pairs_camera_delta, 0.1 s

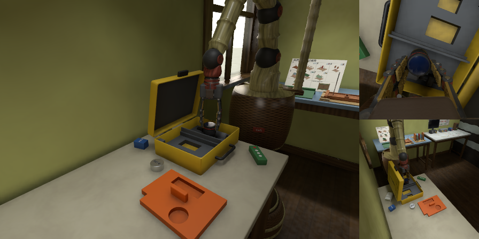R 137 19 864, 1 94 34, -95 -10 31, 54. Base. Camera 454, -2 -92 -38

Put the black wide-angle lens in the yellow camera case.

position x=+0 y=+4 z=+2 rotation rx=+0.0 ry=-0.1 rz=+0.0 grip=-10
